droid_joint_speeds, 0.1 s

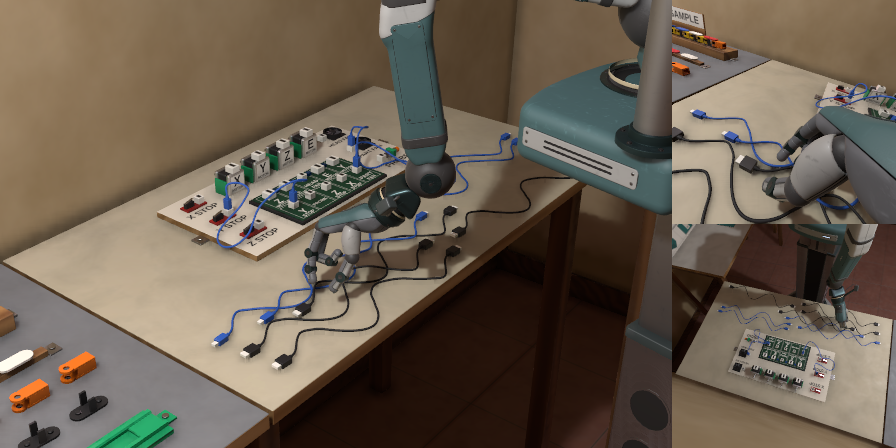R joints -46 67 123 -56 43, 356 353 41, -10 48 -87, 97 23 1, 13, tips 15 27 124, 15 67 126, 7 43 74. Torso joints 836. Base. Camera -654 1175 867, 67 -56 -49, -64 -76 -1

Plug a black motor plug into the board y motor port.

[-0.06, 0.08, -0.08, -0.11, 0.22, 0.86, 0.000, 0.000, 0.000, 0.000, 0.000, 0.000, 0.000, 0.000, 0.000, -0.001, 0.000, 0.000, 0.00]
